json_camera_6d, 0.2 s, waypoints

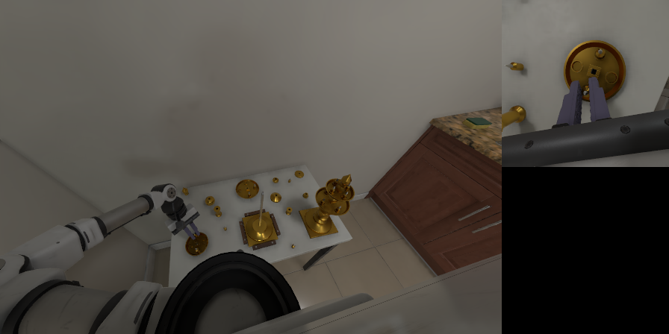R -230 276 685, 31 82 48, -70 54 -47, 12. Base. Head -14 48. Camera 741, 0 -67 -74
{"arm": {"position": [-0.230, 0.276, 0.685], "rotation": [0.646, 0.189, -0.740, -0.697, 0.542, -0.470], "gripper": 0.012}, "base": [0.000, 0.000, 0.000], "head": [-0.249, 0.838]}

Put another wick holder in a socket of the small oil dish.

{"arm": {"position": [-0.230, 0.280, 0.688], "rotation": [0.646, 0.188, -0.740, -0.696, 0.542, -0.470], "gripper": 0.000}, "base": [0.000, 0.000, 0.000], "head": [-0.250, 0.839]}
